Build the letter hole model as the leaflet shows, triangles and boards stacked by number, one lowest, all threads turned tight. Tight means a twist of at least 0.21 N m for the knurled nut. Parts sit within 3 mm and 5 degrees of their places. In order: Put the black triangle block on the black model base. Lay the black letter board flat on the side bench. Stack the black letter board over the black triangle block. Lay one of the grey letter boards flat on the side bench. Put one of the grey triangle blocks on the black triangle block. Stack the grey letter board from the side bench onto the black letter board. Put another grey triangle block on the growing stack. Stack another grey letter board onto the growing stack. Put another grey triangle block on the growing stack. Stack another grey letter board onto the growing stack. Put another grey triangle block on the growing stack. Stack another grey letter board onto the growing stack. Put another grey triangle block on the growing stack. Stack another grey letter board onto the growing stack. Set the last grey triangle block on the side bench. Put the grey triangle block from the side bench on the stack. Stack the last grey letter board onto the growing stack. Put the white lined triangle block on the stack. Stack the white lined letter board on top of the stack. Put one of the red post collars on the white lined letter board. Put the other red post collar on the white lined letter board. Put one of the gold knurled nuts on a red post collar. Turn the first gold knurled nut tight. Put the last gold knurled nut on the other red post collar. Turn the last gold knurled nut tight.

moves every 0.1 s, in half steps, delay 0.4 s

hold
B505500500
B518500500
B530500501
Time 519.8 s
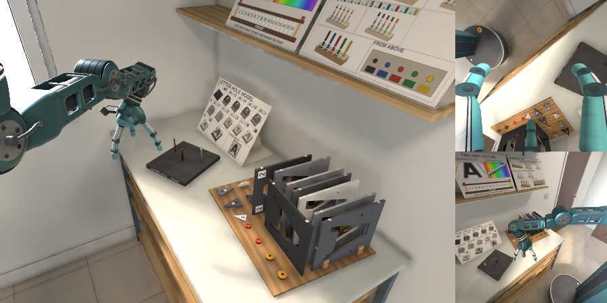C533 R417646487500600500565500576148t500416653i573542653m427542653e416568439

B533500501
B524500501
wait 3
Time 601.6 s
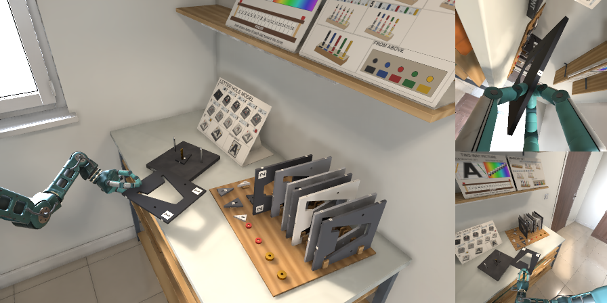C533 R411692490598500480500400500002t500485652i505503651m495503648e342677437

R500482500i469479469m529481469
R500482500i469479469m529481469
R500482500i469479469m529481469
R498482499i469479469m529480469
R498482499i469479469m529480469
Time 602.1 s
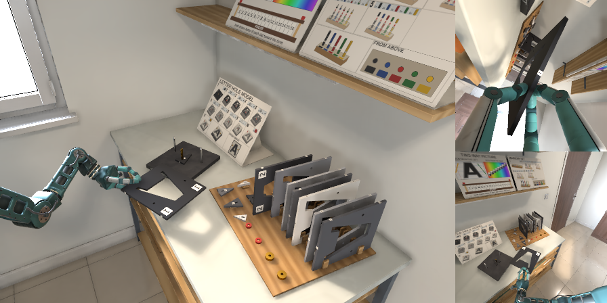C533 R411687490598500480500400500002t500485652i505503651m495503648e342677438

R501486498t499533477i469479469m529480469
R501492498500498500500i469479470m529480469
R499494497502498501500i469479470m529480469
R497496498501496503500i469479470m529480469
R497496498501494503500t499533477i469479470m529480468
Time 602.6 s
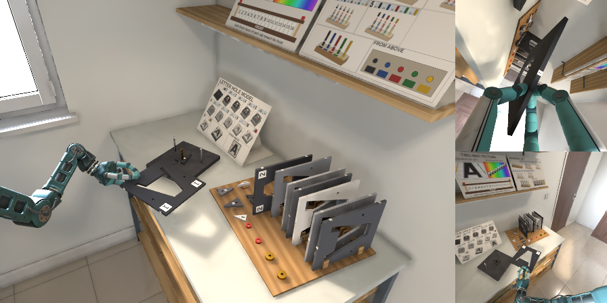C533 R411683490598500480500400500002t500485652i505503651m495503648e342677438

R497496498501494503500t499533477i469479470m529480468
R498496496501494503500t499533477i470479470m529480468
R498496496499492504500t499533477i470479470m529480468
R498496496499492504500t499533477i470479470m529480468
R496496495501492506500t499533477i470479471m529480468
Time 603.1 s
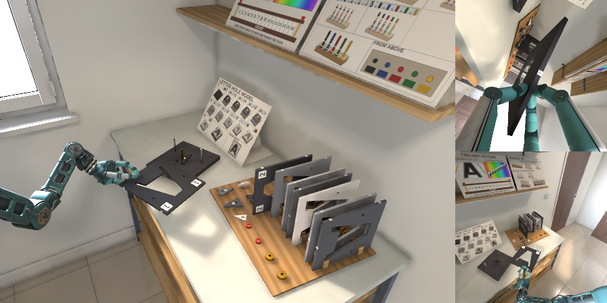C533 R410682490599503483503400499002t500485652i505503651m495503648e342678437

R496494495501490506500t499533477i470479471m529479468
R495494497499490504500t499533477i470479471m529479468
R495494497501490503500t499533477i470479471m529479467
R495494497501488503500t499533477i470479471m529479467
R494494494499488504500t499533477i470479471m530479467
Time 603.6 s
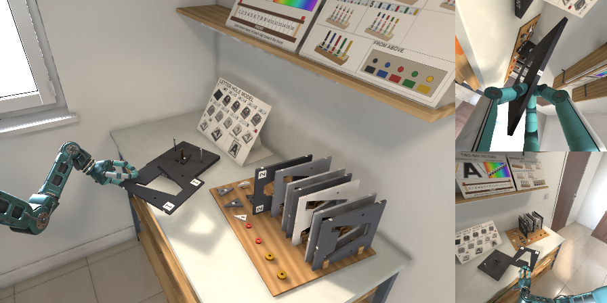C533 R410681489599509492509400499002t500485652i505503651m495503648e342680433

R494494494501488506500t499533477i471479471m530479467
R493494496502488504500t499533477i471479471m530479467
R493494496501486503500t499533477i471479472m530479467
R493494493501486503500t499533477i471479472m530479467
R493494493499486504500t499533477i471479472m530479467
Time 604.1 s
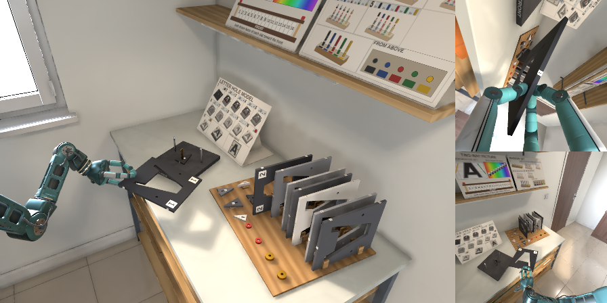C533 R408679488599514503514401500002t500485652i505503651m495503648e341682428

R492492495501486503500t499533477i471479472m530479466
R492492495501486503500t499533477i471479472m530479466
R490492493501486503500t499533477i471479472m530479466
R490492493501486503500t499533477i471479472m530479466
R488492492502484501500t499533477i471479473m530479466
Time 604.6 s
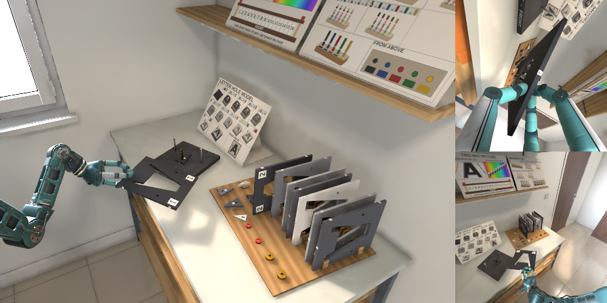C533 R406678487597518515518402502002t500485652i505503651m495503648e341684424

R488492492500484500500t499533477i472479473m530479466
R488490492500484500500t499533477i472479473m530479466
R488490492500484500500t499533477i472479473m530479466
R487490491500484500500t499533477i472479473m530479466
R487490491500484500500t499533477i472479473m530479466
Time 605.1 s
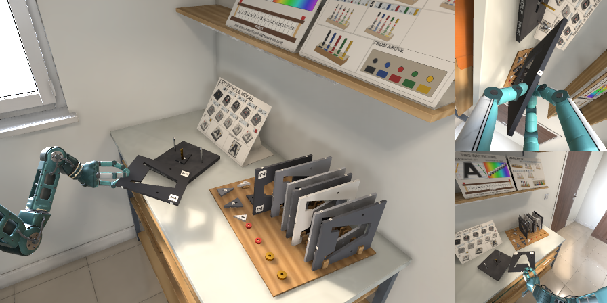C533 R403676486593521530521402504002t500485652i505503651m495503648e340686418

R485490490501484498500t499533477i472479473m530478465
R485490490501482498500t499533477i472479473m530478465
R483488489501482498500t499533477i472479474m530478465
R482488491501484498500t499533477i472479474m530478465
R482488491499484497500t499533477i472479474m530478465
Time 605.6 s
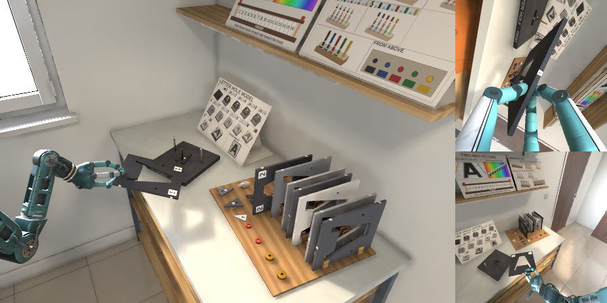C533 R400674484588522542521402507002t500485652i505503651m495503648e339688414

R485488490499484497500t499533477i473479474m530478465
R487490491501488498500t499533477i473479474m530478465
R492494495501494498500t499533477i473479474m530478465
R497498498501498498500t499533477i473479474m530478465
Rt499533477i473479475m530478465
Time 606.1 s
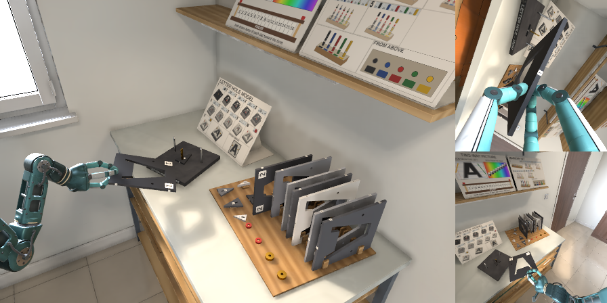C533 R395671482580521556518402510002t500485652i505503652m495503648e338689408

Rt499533477i473479475m530478465
R500498500t499533477i473479475m530478465
R498496499501498498500t499533477i473479475m530478464
R495496497501496498500t499533477i473479475m530478464
R495498497501496498500t499533477i473479475m530478464
R498498499t499533477i474480475m530478464
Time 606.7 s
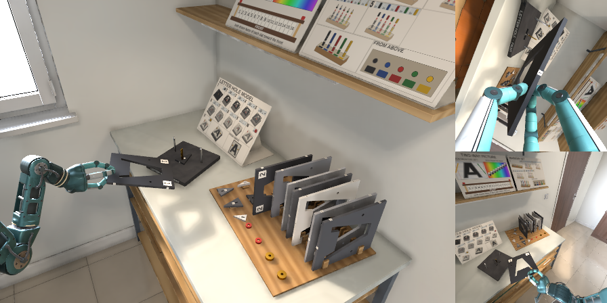C533 R393670481578520560518402511002t500485652i505503652m495503648e338689406

Rt499533477i474480475m530478464
Rt499533477i474480475m530478464
Rt499533477i474480476m530478464 B500500499
Rt499533477i474480476m530478464 B500500489
Rt499533477i474480476m530478464 B500500471
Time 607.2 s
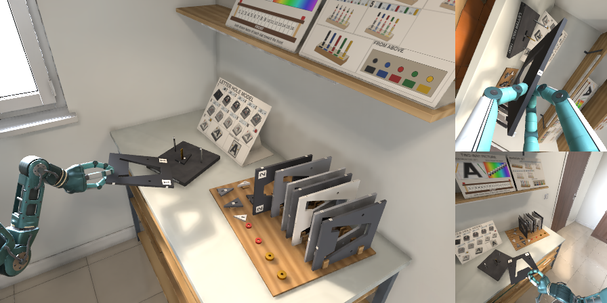C533 R392670481576520561517402511002t500485652i505503652m495503648e338690405

R501498498t499533477i474480476m530478464 B500500455
Rt499533477i474480476m530478463 B500500448
Rt499533477i474480476m530477463 B500500453
R501500498t499533477i475480476m530477463 B500500467
Rt499533477i475480476m530477463 B501500486
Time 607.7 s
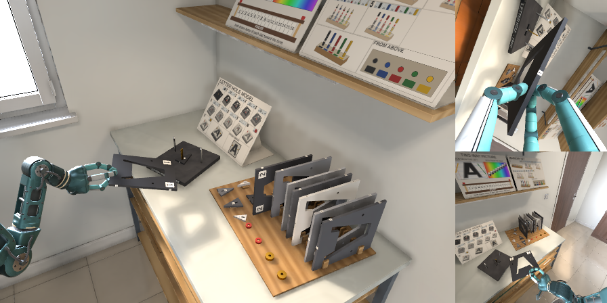C533 R398669477580520557517402510002t500485652i505503652m495503648e339690404

R497500503t499533477i475480476m530477463 B508500499
Rt499533477i475480477m530477463 B519500503
Rt499533477i475480477m530477463 B532500501
Rt499533477i475480477m530477463 B544500500
Rt499533477i475480477m530477463 B553500500
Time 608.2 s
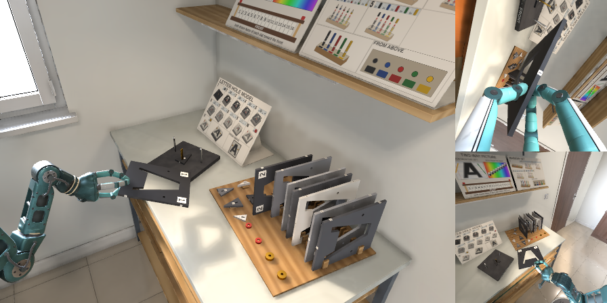C533 R410669466586519547518402507002t500485652i505503652m495503648e343690402

Rt499533477i475480477m530477463 B559500500
Rt499533477i475480477m530477463 B563500500
Rt499533477i475480477m530477463 B564500500
Rt499533477i476480477m530477462 B562500500
Rt499533477i476480477m530477462 B557500500
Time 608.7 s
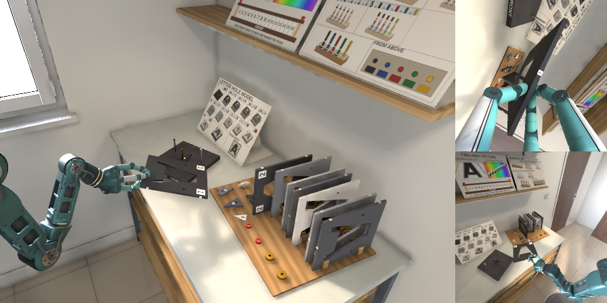C533 R428670477586520547518402508002t500485652i505503652m495503648e358690410

Rt499533477i476480478m530477463 B550500500
Rt499533477i476480478m530477462 B541500499
Rt499533477i476480478m530477462 B529500499
Rt499533477i476480478m530477462 B516500500
Rt499533477i476480478m530477462
